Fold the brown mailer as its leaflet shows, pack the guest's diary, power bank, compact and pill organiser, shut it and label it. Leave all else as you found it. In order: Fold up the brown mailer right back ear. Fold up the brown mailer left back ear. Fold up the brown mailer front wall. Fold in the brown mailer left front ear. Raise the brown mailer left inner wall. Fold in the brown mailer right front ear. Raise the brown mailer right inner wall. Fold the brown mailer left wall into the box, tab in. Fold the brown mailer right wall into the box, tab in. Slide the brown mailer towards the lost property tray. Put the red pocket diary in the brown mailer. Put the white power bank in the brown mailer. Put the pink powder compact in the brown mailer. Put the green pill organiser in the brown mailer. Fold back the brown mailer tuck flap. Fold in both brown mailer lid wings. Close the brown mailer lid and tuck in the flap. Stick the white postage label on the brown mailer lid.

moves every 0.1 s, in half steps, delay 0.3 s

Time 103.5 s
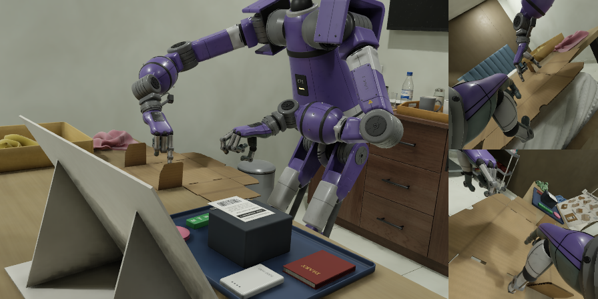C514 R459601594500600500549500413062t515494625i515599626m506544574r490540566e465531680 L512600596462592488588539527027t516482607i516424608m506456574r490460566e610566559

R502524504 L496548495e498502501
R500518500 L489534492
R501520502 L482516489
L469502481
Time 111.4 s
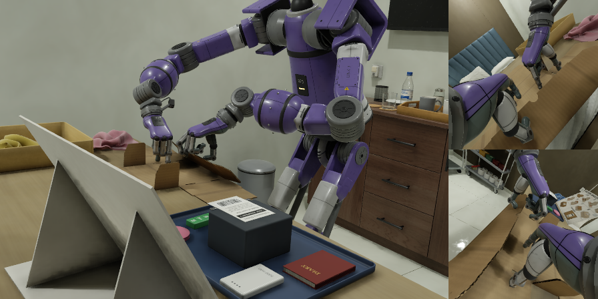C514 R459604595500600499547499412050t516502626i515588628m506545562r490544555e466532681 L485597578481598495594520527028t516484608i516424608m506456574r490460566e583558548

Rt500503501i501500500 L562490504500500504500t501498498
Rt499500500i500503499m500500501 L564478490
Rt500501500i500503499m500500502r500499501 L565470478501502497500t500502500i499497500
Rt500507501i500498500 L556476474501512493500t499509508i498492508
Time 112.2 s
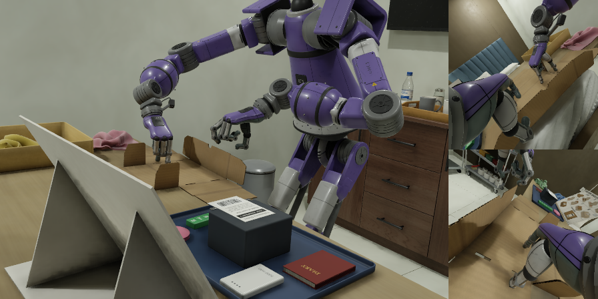C514 R459604594499600499547500412050t515501626i515587628m506545564r490543556e466532680 L508587578473596493593527523032t516485609i515420611m506456574r490460566e605551542

Ri501494500r500501499 L558494468502538486500t500501501
Rt500513501 L558494468502538486500
L555492467500538487500
L546494472501532488500
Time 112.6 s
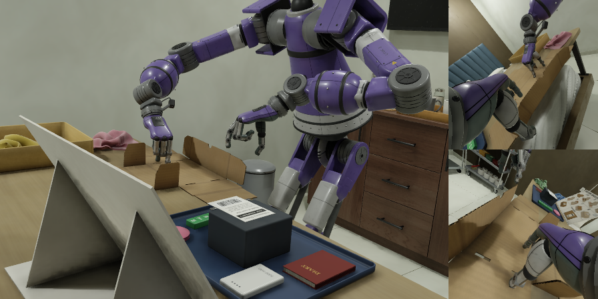C514 R459604594499600499547500412049t516501626i515586628m506545563r490543556e466532680 L520586573481598498598519500047t516495623i515410624m506456574r490460566e617533534

L536496477503524492500
L518498487502514495500
hold
hold
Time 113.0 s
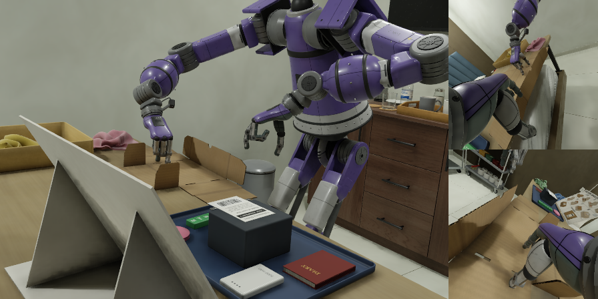C514 R459604594499600499547500412049t516501626i515586628m506545563r490544555e466532680 L532584567490599502596511475048t515496624i515410624m506456574r490460566e626516532

hold
hold
hold
hold
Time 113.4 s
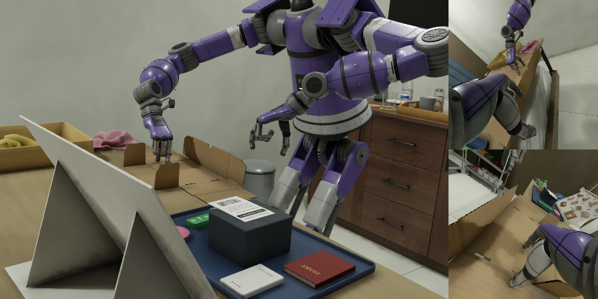C514 R459604594500600499547500412049t516501626i515586628m506545563r490544555e466532680 L535584565492600503595509469048t515496624i515410624m506456574r490460566e627513532

hold
hold
L497504499
hold
L497502499
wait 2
L492532488500502500500
L486564480500504500500
L485574476500506500500
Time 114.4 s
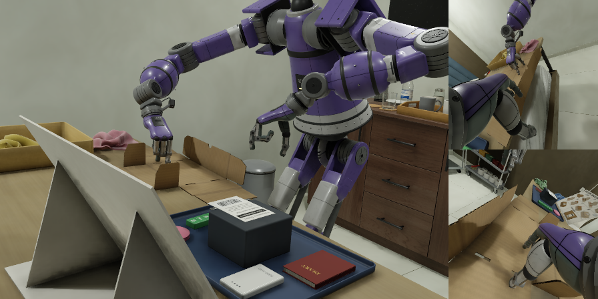C514 R459604594500600499547500412049t516501626i515586628m506545563r490544555e466532680 L535584565492600503595509469048t515496624i515410624m506456574r490460566e627513532

L484562475
L467538458499496503500
L450512444500486504500e468516493
L436500453501480506500
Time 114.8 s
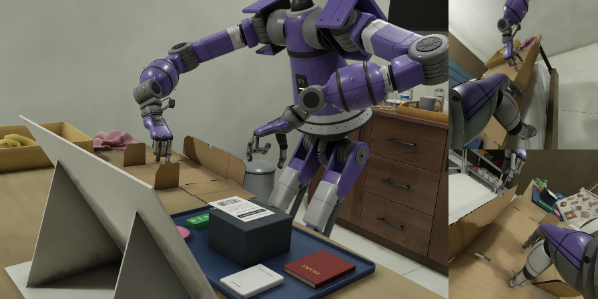C514 R459604594500600499547500412049t516501626i515586628m506545563r490544555e466532680 L533594562492600503594509467048t515496624i515410624m506456574r490460566e624518532

L434502476502476508500
L436506499502472510500
L440504517502472510500i499498500
L444500537500470509500i500493500
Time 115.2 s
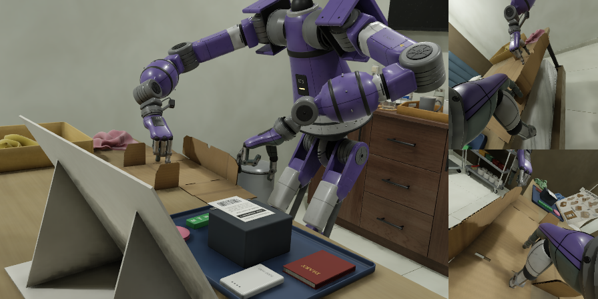C514 R459604594499600499547500412049t516501626i515586628m506545563r490544555e466532680 L524598553489599503596511474047t515496624i516411624m506456574r490460566e618523531

L449496551500466509500t500499499i500491500
Rt499505500i502500500 L458490557500466509500t498499499i500487499
Rt499503500i502502500 L467486557499466507500t499499497i500488495
L473490550498470505500t500497498i500489500
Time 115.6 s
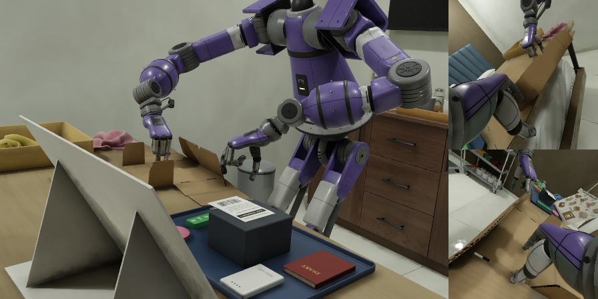C514 R458604594500600498546498411040t516508627i513581628m506545563r490544555e466532681 L513599556482598501598518493042t515496624i515422624m506456574r490460566e613534533

Rt500499500i503505500 L477496540498474501500t501491501i501497500m500500498r500500498
Rt502498500i500507499 L482502528500480500500t502483499i502513497m500500497r500500497
Rt502496500i500509499 L486504522500484500500t502483497i502515495m500500497r500500497
Rt502495500 L490506516499488498500t502483495i502514495m500500497r500500497
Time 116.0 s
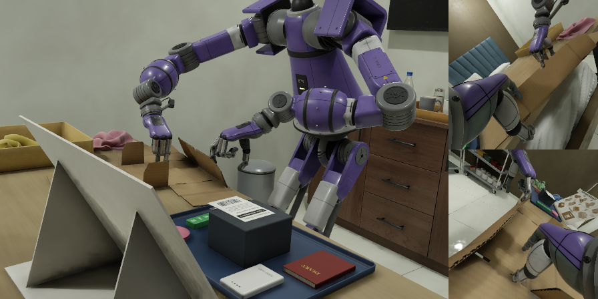C514 R459604594500600498546499411036t513511626i515579629m506545563r490544555e466532681 L506596566477597496596523517042t514494621i515417621m506456574r490460566e609549541

Rt502494500i500510499 L493506512499492498500t500492498i500505499m500500497r500500497
Rt502493500i500511499 L493508508t500495499i500502500m500500497r500500497
L492506506500496500500t502496498i501502496
Rt502497500i501508499 L492504506t500499496i501499494m500501500r500500501
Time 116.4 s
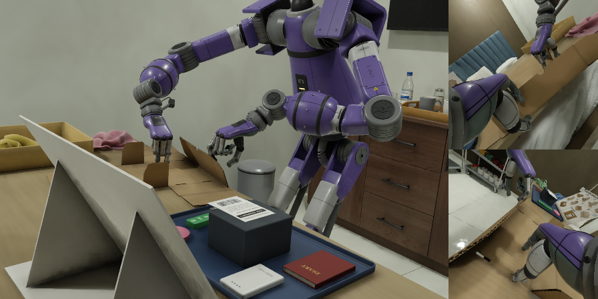C514 R459604594499600499547500412036t513511626i515579629m506545563r490544555e466532680 L503597571478597494593523528014t517474619i517434617m506456571r490460562e605557547

Rt502501500i501499500 L494502505t498494494i501508494m500500504r500500504
Rt502504500i500494500 L494500507500498500500t499495491i500505495m500500506r500500506
Rt502501500i500497500 L494500507t501493493i501507497
Rt502498500i500500499 L494500507t501502496i500497498
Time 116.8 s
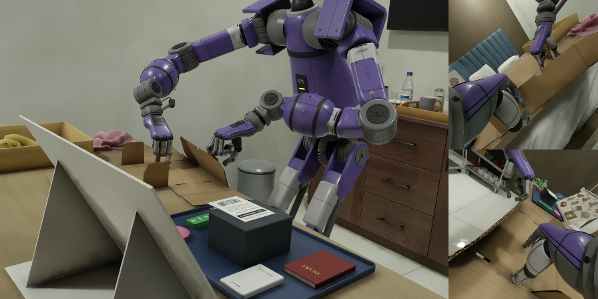C514 R459604594499600500547500412043t513508627i515587628m506545563r490544555e466532680 L502598573478597493592523531006t518468616i518438613m506457568r490460560e603559549

Rt502495500i500503500 L495502504499498498500t501500498i500500499
Rt502492499i500505499m500500501r500499501 L495500504t500506499i499494500
Rt502491499i500507499m500500502r500499502 L495500504t500503499i499496500
Rt502492499i500503499m500499503r500499503 L495500504t500505499i499494500
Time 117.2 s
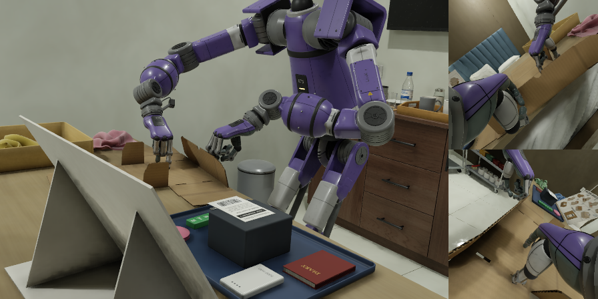C514 R459604594499600499547500412043t513508626i515588627m506545563r490544555e466532680 L502597574478597493592523532000t517462608i519444608m506457574r490460566e602561550

Rt502495500i500502500 Lt500501500i500499501
Rt502495500 L495500504t500497499i500503499
Rt502494499i500503499 L495500504t501492497i501508497m500500497r500500498
Rt502494499i500501499 Lt501488494i502511494r500500497
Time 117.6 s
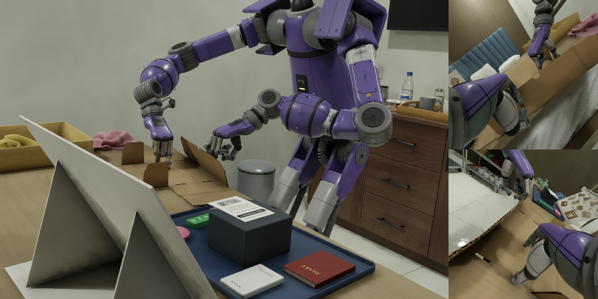C514 R459604594499600500547501412045t513507626i515590628m506544565r490542557e466532680 L501597575479597492592523533004t517467606i518439607m506457574r490460566e601562551

Ri500501500 Lt500502501i500498501m500500501r500500501
Rt502492500i500502500 Lt500505502
Rt502491500m500500501r500499501 Lt500506503i499494504
Rt502490500i500503499m500500502r500499502 Li499496502
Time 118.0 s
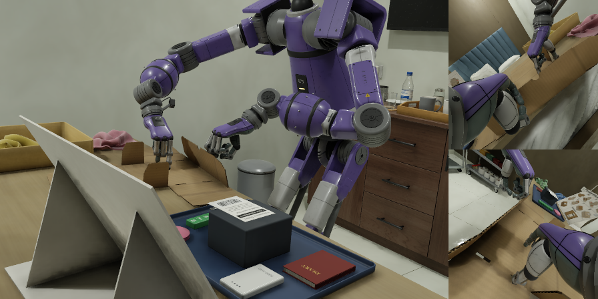C514 R459604594499600500547500412046t513508626i515592627m506544566r490542559e466532680 L501597576479597492592523533000t518460603i519446604m506457571r490460564e600562552

Rt502490499i500504499m500500503r500499503 Lt500504501i499494501
Rt502493499i500501499 L495494498500504500500i499494501
Rt502499500i500496500m500500499r500500499 L491484495500510500500
Rt502504500i501491500m500500497r500501497 L492468488500518500500t500504500i499494500
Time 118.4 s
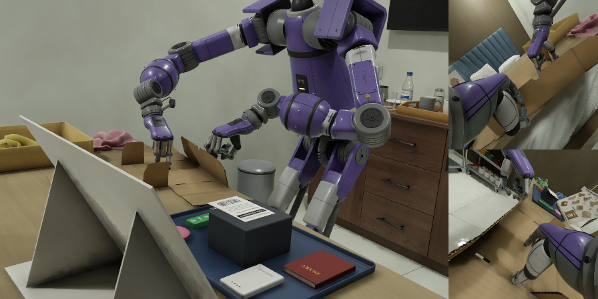C514 R459604594499600500547501412046t513507626i515592627m506544567r490541560e466532680 L501597576479597492592523533002t518465606i519441608m506457574r490460566e600562552

Rt502501500i501495500 L497460484501520497500i499494500
Rt502499500i501499500m500500497r500501497 L503464468502506495500t499508501i498491499
Rt502497500i500501499 L508476450502488490500t499511501i499490499e498470472
Rt502495500i500504499m500501498 L512482435502476486500t497513505i498488505e495472476
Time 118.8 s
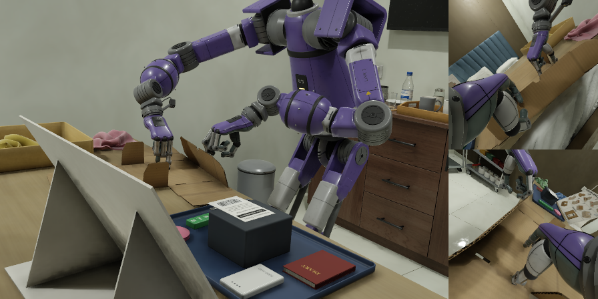C514 R459604594499600500547501412044t513507626i515588628m506544567r490541560e466532680 L500593575478597493594523526009t518469606i518435608m506457574r490460566e600559548

Rt502493500i500506499m500501500 L514480425500470482500t497515512i499486514
Rt502492499i500506498m500500502r500500502 L514478421500468482500t498515515i499486516
Rt502492499r500499503 L512480422500468482500t501514511i500492510
Rt502496500i500501500r500499502 L507484421500468482500t501507505i500495503
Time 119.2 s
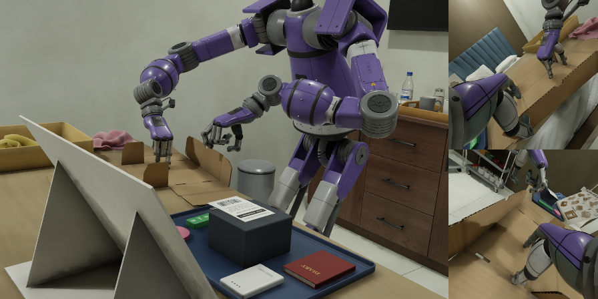C514 R459604594499600500547501412044t513507626i515588628m506544564r490542557e466532680 L502587566484599494594517531027t516481608i516422609m506457574r490460566e600552542

Rt502494500i500503499 L499492428500468482500t502503502i500498501
Rt502493500i500504499 L480516443500468482500t501502500
Rt502492499m500500501 L461542459500466482500t499502500
Rt502494499i500503499 L441562472500466485500
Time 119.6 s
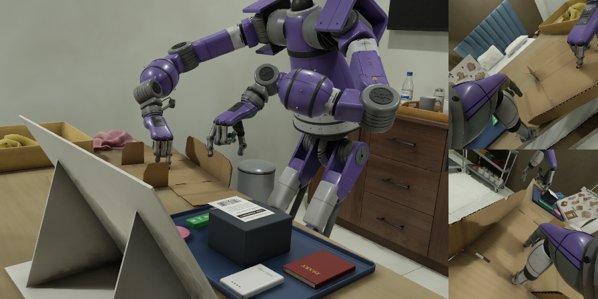C514 R459604594499600500547501412045t513507626i515589628m506544566r490542559e466532680 L506583549498600493586506551052t515499624i515407625m506457574r490460566e598548539

Rt502498500i501500500m500500499r500501499 L433568480498468486500e408524534
Rt502496500i500501499m500500498r500501498 L438566485499472487500
Rt502494500i500503499 L451550490498480492500
Rt502492500i500505499r500499500 L471530496498490496500
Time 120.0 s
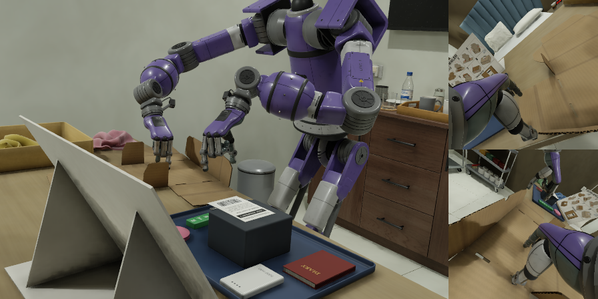C514 R459604594499600500547501412044t513507626i515589628m506544567r490541559e466532680 L500590540512599495571495570055t515501624i515406625m506457574r490460566e585552542

Rt502492499i500506498m500500502r500499502
Rt502493499i500505499
Rt502497500i500500499
Rt502499501i500498500m500500499r500501499
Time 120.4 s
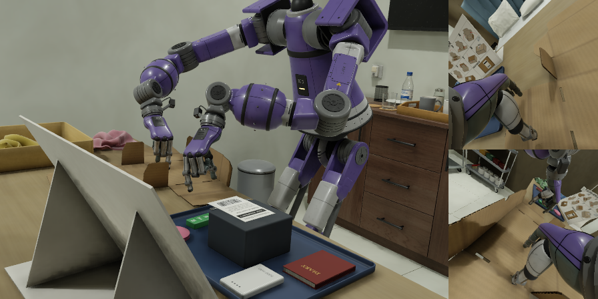C514 R459604594499600500547501412044t513507626i515589628m506544565r490542558e466532680 L490600537519598497559491580055t515501624i515406626m506457574r490460566e571555548

Rt502496500i500501499m500500498r500501498
hold
Rt502500500i501498500
Rt502504500i501495500m500501499r500500499
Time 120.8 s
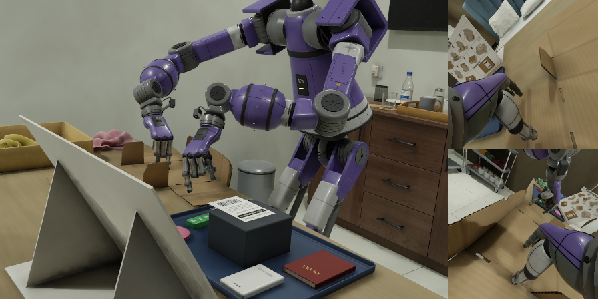C514 R459604594499600500547501412044t513508626i515588628m506544567r490542559e466532680 L490600538519598497559491580055t515501624i515406626m506457574r490460566e571555548

Rt502502500i501497500m500501498
R501520511t502499500i500500499r500501499 L493502499
R501492511t502498500i500502499 L469512495500510500500
R502464510501504497500t502495500i500504499 L445520490500520500500
R507452501500516500500t501494500i500506499m500500501r500499500 L457522493500518500500
R518464496500530500500t500489498i500514497m500499510r500497509 L489518501
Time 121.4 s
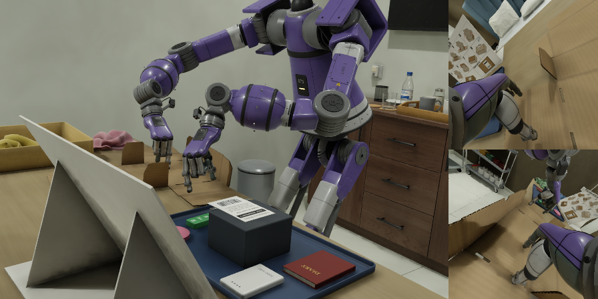C514 R459604594499600500547501412043t513508626i515587628m506545563r490543557e466532680 L490601537519598497559491580055t515501624i515406626m506457574r490460566e571555548

R525480497500536500500 L510512507
R525488497497538499500m500499508r500498507 L517508508
R520494495497532499500r500500503e496486515 L522506510502496499500i501502500
R516496497499526498500r500500501 L527506510501492497500
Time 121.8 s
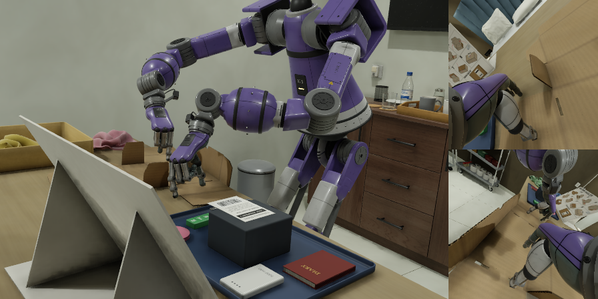C514 R461597595499600501537501407052t515500626i515590628m506544566r490541559e464527685 L483604536519598495567491574055t515501624i514406625m506457574r490460566e566554549

R510496498 L531506510501488497500i501504501
R504500498500506500500 L535506513501486497500
L535506514502486499500i500505501
R502502499 L535506514502486499500i500506501e520504500
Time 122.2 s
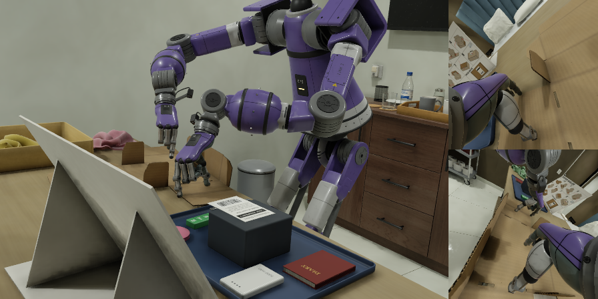C514 R465595594500600500515500401059t515495624i515595627m506543574r490540566e463525688 L486604538518598495566492575056t515501624i515403625m506457574r490460566e569556549

L532506512501486497500
L527500510501488497500t500497500i500503500
L514472507t500495499i500501500
L504436500t500492501i500508501m500500499r500500499
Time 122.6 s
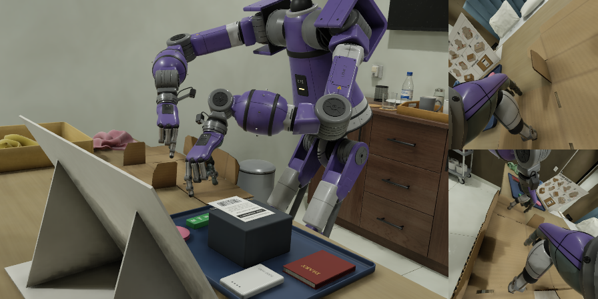C514 R465595594500600500512500401060t515495624i515595627m506543574r490540566e463524688 L493604540518598496558493581056t515501624i515404625m506457574r490460566e574557549

L496406497t500491501i500510501m500500498r500500498
L497396499502502499500t500492500i500510500m500500497r500500497
L510412507503514501500t500502499i500498499m500500501r500500501
L525442515502526504500t498506499i500494498e529478471
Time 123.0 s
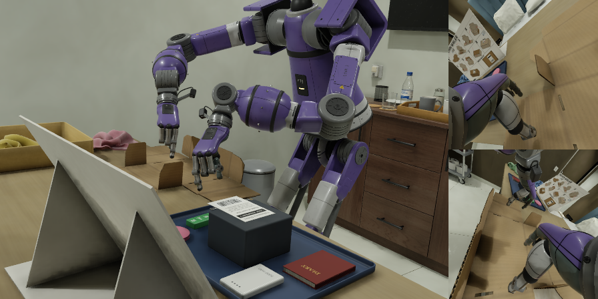C514 R466595594500600500512500401060t515495624i515595627m506543574r490540566e464524688 L496598542518598497554492584048t515496624i515408626m506457574r490460566e575556548

L537474522502532504500t498506499
L542494524504536505500i500498499
L543506526505538506500
L543508526505538506500
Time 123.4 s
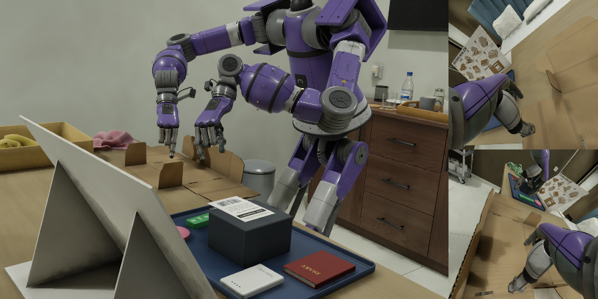C514 R465595594500600500512500401060t515495624i515595627m506543574r490540566e464524688 L498581543517599497562492578044t514493624i515413625m506457573r490460566e575551543

L541508527505538506500t501500500
L541506527503538507500
L543506526503538507500
L543506526505538506500t501500500
